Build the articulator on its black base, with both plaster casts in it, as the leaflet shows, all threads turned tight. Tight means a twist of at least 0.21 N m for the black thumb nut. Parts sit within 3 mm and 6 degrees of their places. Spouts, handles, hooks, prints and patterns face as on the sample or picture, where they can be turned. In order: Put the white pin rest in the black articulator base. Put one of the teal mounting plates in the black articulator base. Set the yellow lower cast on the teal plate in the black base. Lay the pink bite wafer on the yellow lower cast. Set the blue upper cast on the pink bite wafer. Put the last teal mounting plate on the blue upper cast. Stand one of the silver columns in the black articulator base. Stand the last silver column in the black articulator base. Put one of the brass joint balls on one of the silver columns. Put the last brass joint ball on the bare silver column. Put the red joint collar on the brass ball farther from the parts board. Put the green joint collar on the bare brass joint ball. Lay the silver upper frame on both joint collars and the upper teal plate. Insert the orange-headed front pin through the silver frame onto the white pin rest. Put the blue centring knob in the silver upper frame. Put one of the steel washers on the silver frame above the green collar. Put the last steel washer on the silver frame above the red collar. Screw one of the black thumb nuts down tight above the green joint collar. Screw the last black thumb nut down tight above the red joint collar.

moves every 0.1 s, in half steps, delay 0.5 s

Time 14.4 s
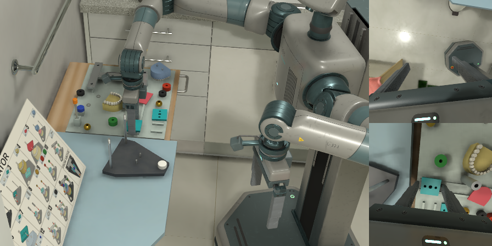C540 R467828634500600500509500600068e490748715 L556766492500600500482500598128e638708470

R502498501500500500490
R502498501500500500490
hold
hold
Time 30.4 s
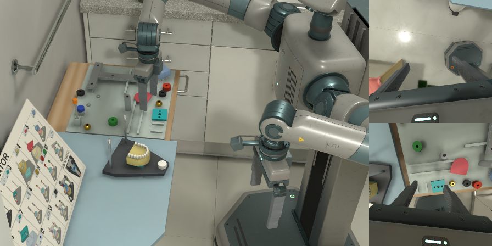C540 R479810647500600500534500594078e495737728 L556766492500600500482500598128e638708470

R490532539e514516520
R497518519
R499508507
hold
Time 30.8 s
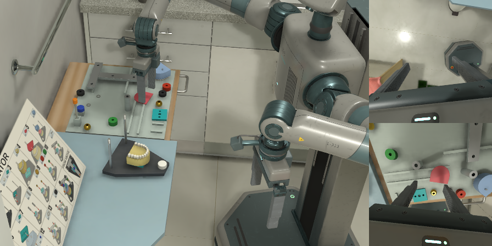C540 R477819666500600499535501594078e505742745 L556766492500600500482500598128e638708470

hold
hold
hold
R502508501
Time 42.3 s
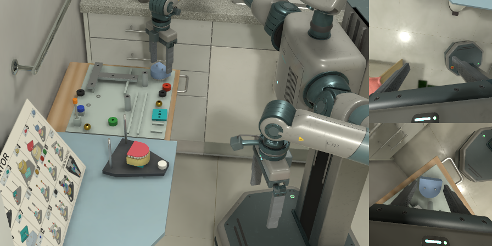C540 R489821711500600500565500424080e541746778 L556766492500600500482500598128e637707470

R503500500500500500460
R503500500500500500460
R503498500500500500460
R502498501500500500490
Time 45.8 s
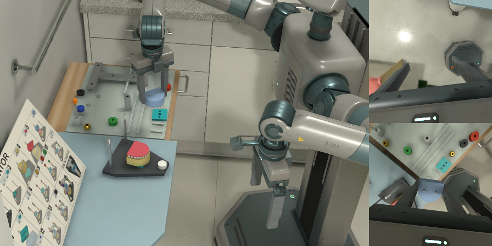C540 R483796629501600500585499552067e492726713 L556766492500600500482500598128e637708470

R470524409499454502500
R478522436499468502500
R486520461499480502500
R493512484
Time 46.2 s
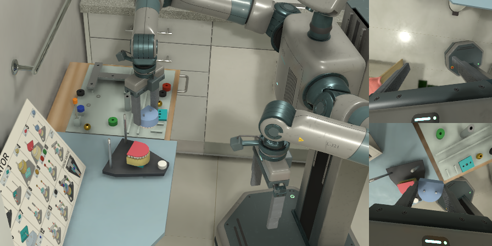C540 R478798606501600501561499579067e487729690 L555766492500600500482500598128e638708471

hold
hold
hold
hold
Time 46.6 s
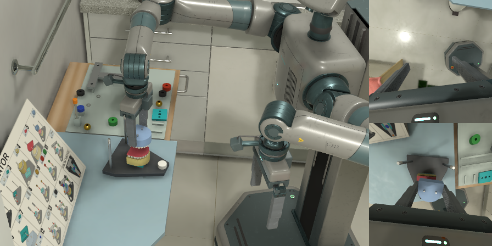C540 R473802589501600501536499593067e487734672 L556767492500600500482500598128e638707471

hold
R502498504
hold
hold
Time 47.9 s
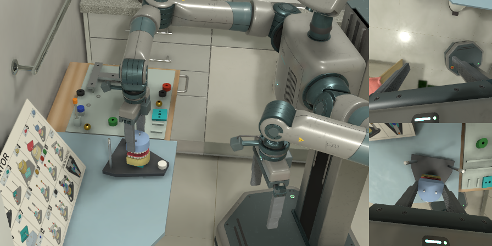C540 R472804587500600501533499595067e487735670 L556766492500600500482500598128e638707471

hold
hold
R502500501500500500510
hold
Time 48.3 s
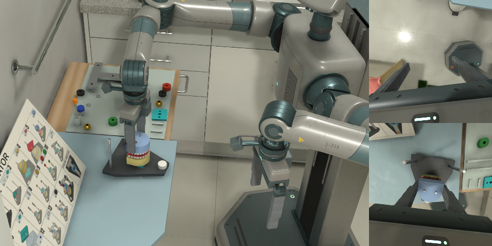C540 R472806587500600500533500595067e487736671 L556766492500600500482500598128e638707471

hold
hold
hold
hold
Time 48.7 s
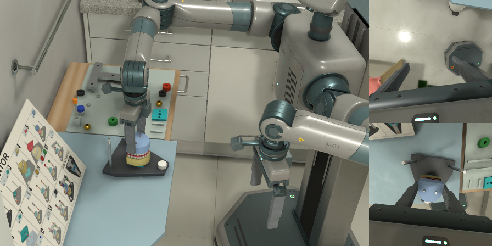C540 R472806587500600500533500595067e487736671 L556766492500600500482500598128e638707471

R502466504
R502434507500502500500
R506410524500506500500
R515414547500514500500
R524448583500532500500e503462579
R530488610500552500500e502482609
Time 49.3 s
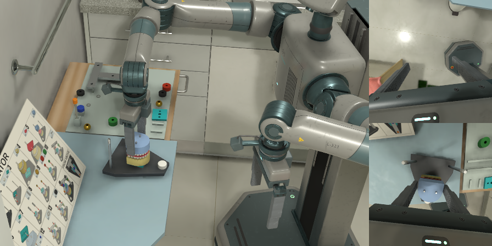C540 R472806587500600500533500595077e487737671 L556766492500600500482500598128e638707471

R533522628498564499500e503498623
R536538631498570499487e507506627
R537548629500570497500
R537552626501570498500
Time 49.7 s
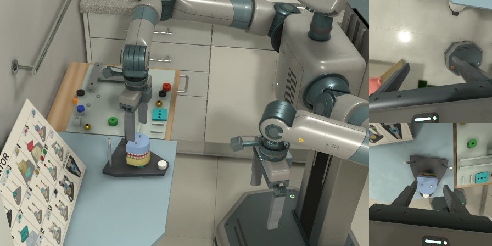C540 R473793591499600500537500593077e488730674 L556767492500600500482500598128e638707471

R534558624501570498500
R532562622501570498500
R532568619500570497500
R532574614498568499500
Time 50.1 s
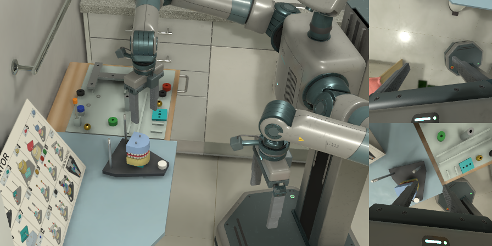C540 R478796612499600499568501573064e488727694 L555766492500600500482500598128e637708471

R528576597500564500500
R523572578500554500500e527536567
R517560551501540498500
R509546529501526498500
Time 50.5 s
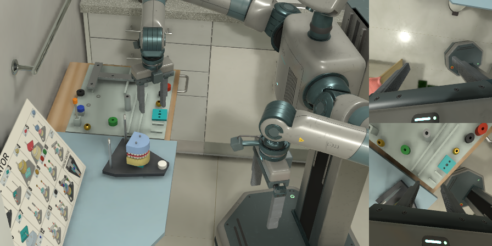C540 R484806633499600500592501540064e492731715 L556766492500600500482500598128e638708470

R504528514
hold
hold
hold
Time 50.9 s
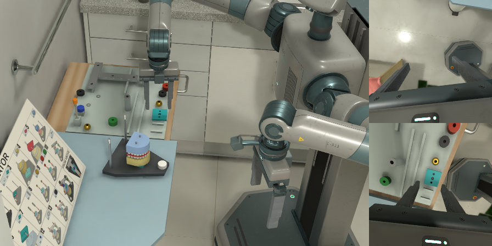C540 R488819648500600500600500504064e497739731 L556766492500600500482500598128e638708470

R502512501
R502524501
R502532501
R502528501
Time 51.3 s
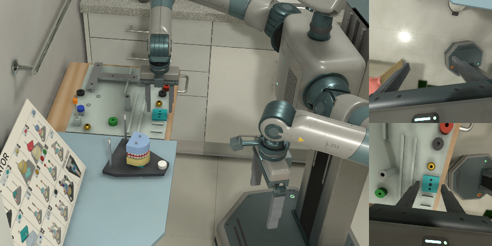C540 R489824651500600500600500496064e498742734 L555766492500600500482500598128e637708470

R502518501
hold
hold
hold
R502500501499500502460
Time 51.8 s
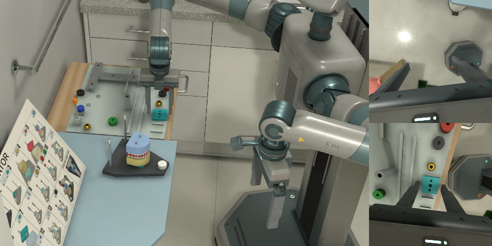C540 R489827651500600500600500496064e498744734 L556766492500600500482500598128e637708470

R502500501499500502460
R503498503500500500460
R503498503500500500490
R500498503500500500490
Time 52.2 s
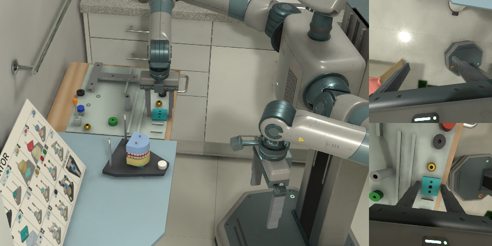C540 R489830651500600500600500496064e497745733 L556766492500600500482500598128e637708470

R500498503500500500490
hold
hold
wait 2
R501480498
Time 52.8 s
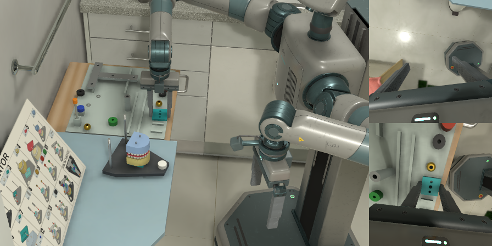C540 R489830651500600500600500496051e498745734 L556766492500600500482500598128e637708470

R499458492
R495432469500504500500
R489416446500508500500e480450449
R482412422500512500500e473444427
R479414408500514500500e470446412
R478422400499516502500e471454402
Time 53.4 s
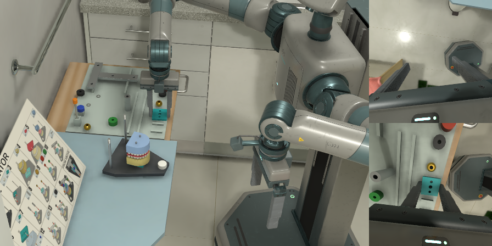C540 R489829651500600500600500496051e498745734 L556766492500600500482500598128e637708470

R477428394499516502500e475454397
R477432391499514502500
R477436388500514500500
R475442387500514500500
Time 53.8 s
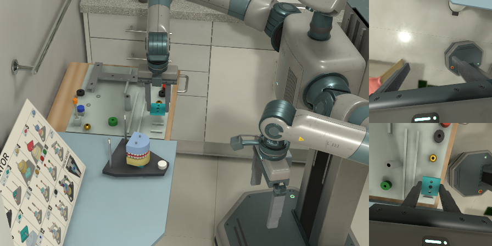C540 R487817643500600500600500493051e495737727 L556766492500600500482500598128e637708470

R472448384499514502500
R474456383499514502500
R474464383499514502500
R477480394499512502500
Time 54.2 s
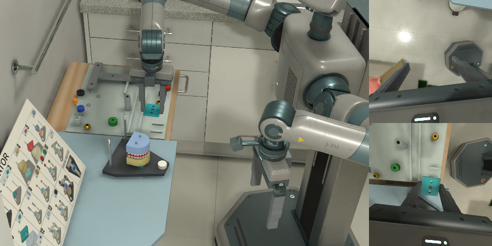C540 R483804625500600500599500483051e490729709 L556767492500600500482500598128e637708470

R480498409499512502500
R487514439
R491522464
R498518487499502502500
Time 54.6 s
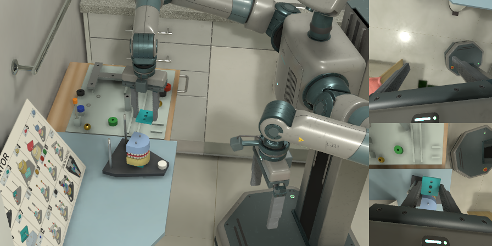C540 R478795605501600501597500475051e488725689 L556766492500600500482500598128e637708471

hold
R502502501
hold
hold
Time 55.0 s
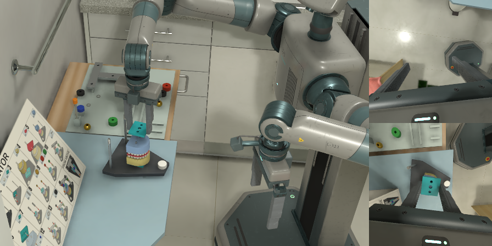C540 R474794589501600501595499469051e489725672 L556767492500600500482500598128e637707471

hold
R502500501
R500504500
R500510500
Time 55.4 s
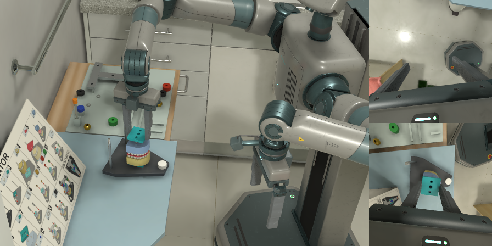C540 R474796587500600500595500468051e489726671 L556766492500600500482500598128e638707471

R502514501
R502516501
R503516503
hold
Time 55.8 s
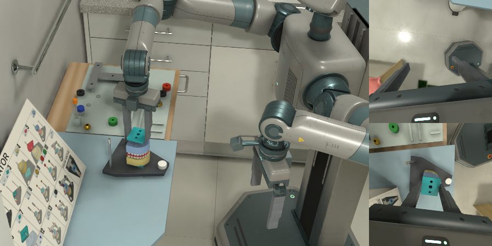C540 R474797587500600500595500468051e489726670 L556766492500600500482500598128e638707471

hold
R500500503
hold
hold
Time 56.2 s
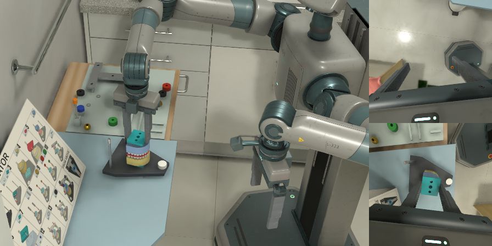C540 R474799586500600500595500468051e488728670 L556766492500600500482500598128e638707471

R502498501500500500510
hold
hold
hold
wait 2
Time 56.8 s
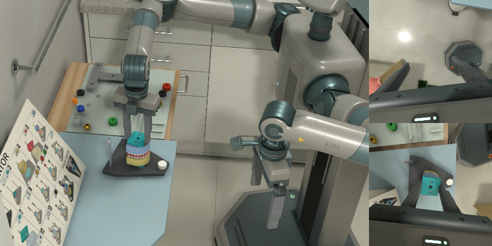C540 R474801586500600500595500468051e488729670 L556766492500600500482500598128e638707471

R501468508
R500436518500496500500
R494414547499488502500e507452541
R488418579499480502500e506456570
R480442612500474500500e504474600
R478470631498472499473e502494615
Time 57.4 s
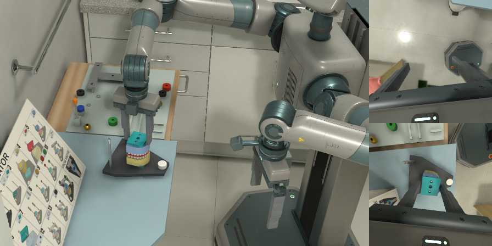C540 R474801586500600500595500468061e488729670 L556766492500600500482500598128e638707471

R477496638501472498500
R477512638500472500500
R479526635501472498500
R478534634500472500500
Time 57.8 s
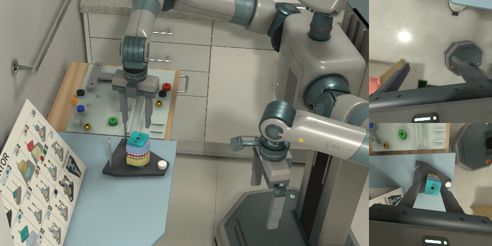C540 R472788594499600500597501475061e489722676 L556766492500600500482500598128e638707471

R479544632501472498500
R478552631500474500500
R479560627500474500500e526540599
R480566619500474500500
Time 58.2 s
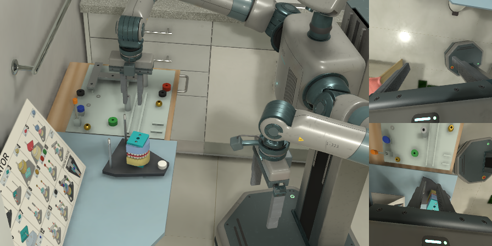C540 R468787617500600500600500491034e490722697 L555766492500600500482500598128e638708471

R484568602502474501500
R488570582502478501500
R493560554502484501500
R496546533501490498500
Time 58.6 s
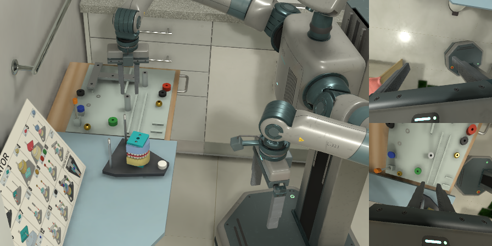C540 R464795639500600499600500508034e493729717 L556766492500600500482500598128e638708470

R500526516
R500512506500498500500
hold
hold
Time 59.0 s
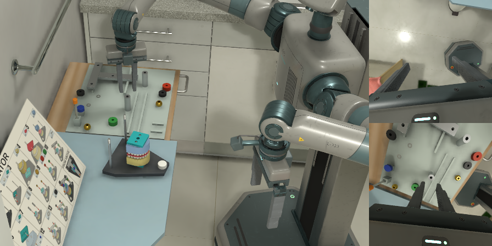C540 R461807656500600500598500522034e498736732 L556766492500600500482500598128e638708470

hold
hold
hold
R500498500
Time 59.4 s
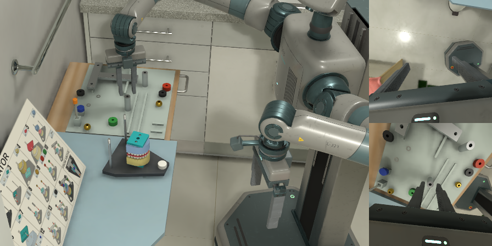C540 R460812659500600500597500525034e499740735 L555766492500600500482500598128e638708470

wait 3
R502516501
R502532501
R502544501
R502542501
R502536501
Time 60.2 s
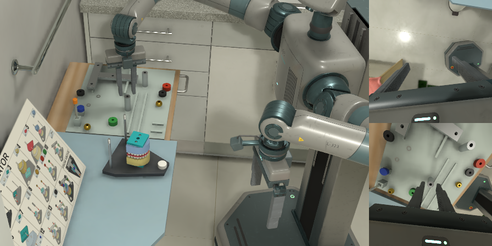C540 R460812659500600500597500525034e499740735 L556766492500600500482500598128e637708470

R502528501
hold
hold
R502500501
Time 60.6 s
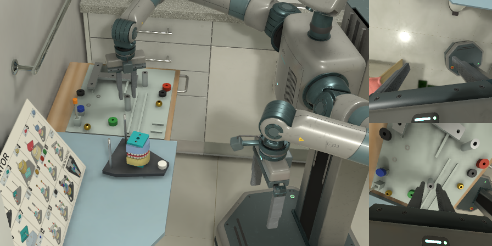C540 R460817658500600500597500525034e498742734 L556766492500600500482500598128e638708470

R503500503500500500466
hold
hold
hold
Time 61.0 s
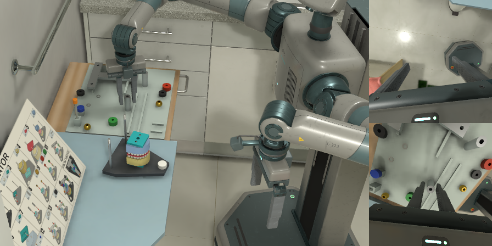C540 R460822658500600500597500525034e498745734 L556766492500600500482500598128e638708470

hold
hold
R503480497
R502460488
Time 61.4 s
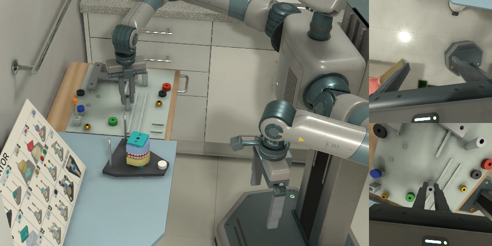C540 R460822658500600500597500525020e498745734 L556766492500600500482500598128e638708470

R501432464500496500500
R504416443500490500500e481456452
R504408422500486500500e476446435
R506408410500486500500
R505412405500486500500
R505414402500486500500
R508418399499484502500
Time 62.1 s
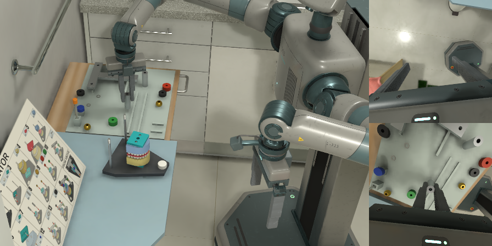C540 R460817657500600500597500526020e497743733 L555766492500600500482500598128e637708470

R507422396499484502500
R507426396499484502500
R507432396500484500500
R507442403500486500500
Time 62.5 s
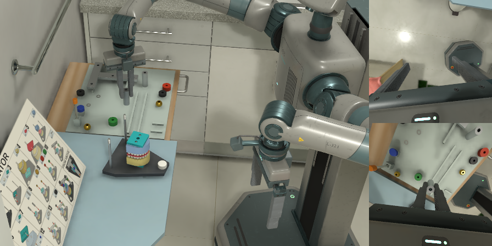C540 R461801642500600500594500533020e493734721 L556766492500600500482500598128e638708470

R506456413500488500500
R505476436
R502494457499496502500
R503504479
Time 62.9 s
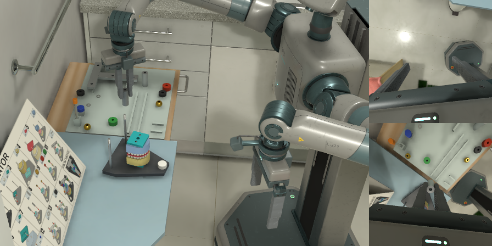C540 R461788624500600500591500542020e490727704 L556766492500600500482500598128e638708471

Re501498490
hold
hold
hold
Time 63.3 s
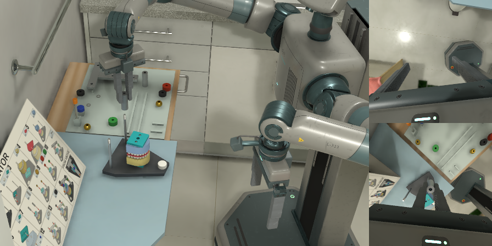C540 R462780609501600501587499548020e489722689 L556767492500600500482500598128e638708471

hold
hold
hold
R502498504
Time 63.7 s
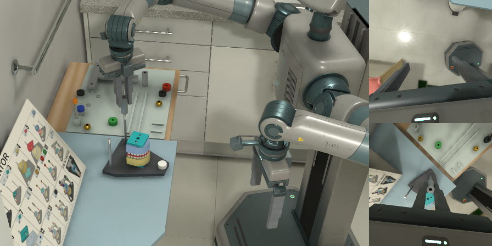C540 R462781606500600500587500549020e489722686 L555766492500600500482500598128e638708471

hold
R502498504
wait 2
R500500503
R500504503
R500510503
R502514504
R503518503
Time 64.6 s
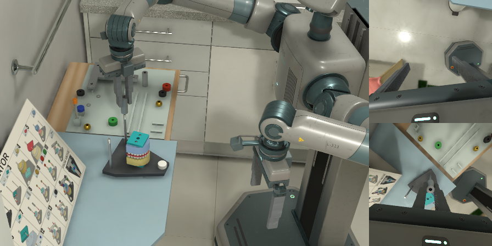C540 R462781606500600500587500549020e489722686 L556766492500600500482500598128e638708471

R503518503
R502518501
R502518501
R502518501
R503516503
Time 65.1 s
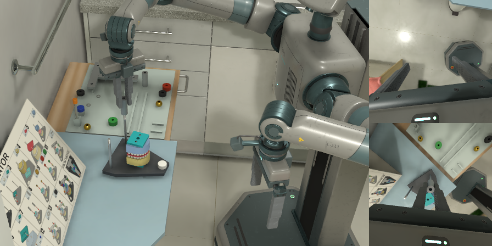C540 R462782606500600500587500549020e489723687 L556766492500600500482500598128e638708471

R502510504
hold
hold
hold
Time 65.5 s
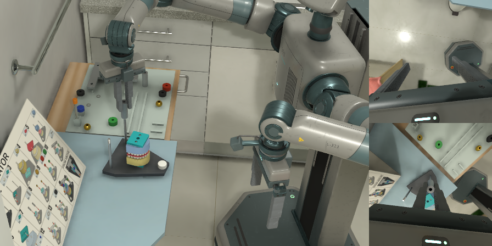C540 R462786606500600500587500549020e488725687 L556766492500600500482500598128e638708471

R502522501
R502548501
R502582501
R502596501
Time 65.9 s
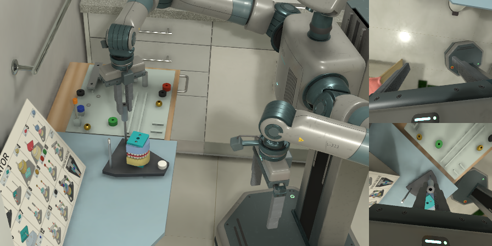C540 R462788606500600500587500549020e488726687 L556766492500600500482500598128e638708471

R503598503
R503586503
R503564503
R502544504
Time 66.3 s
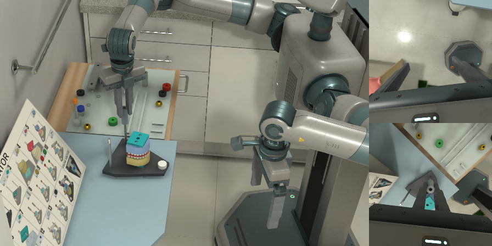C540 R462793606500600500587500549020e488728687 L556766492500600500482500598128e638708471

R500524503
R500510503500500500511
R502502501
hold
